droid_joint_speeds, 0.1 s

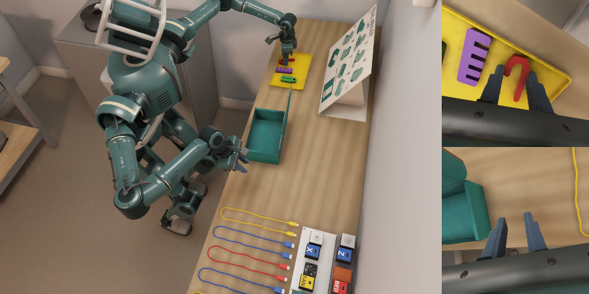R joints 93 58 -87 122 -104 73 63, 466 -183 129, 42 18 -89, 10 -98 -16, 26. L joints 98 72 -111 81 -85 78 -155, 457 497 20, 0 0 -100, -29 96 0, 32. Torso joints 356. Base. Camera 702 -816 1198, -26 52 -81, 94 33 -9

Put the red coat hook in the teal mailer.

[0.00, 0.01, 0.00, 0.01, 0.00, 0.00, 0.00, 0.77, 0.09, 0.03, 0.05, 0.03, -0.01, 0.14, 0.01, 0.76, 0.001, 0.000, 0.000, 0.00]
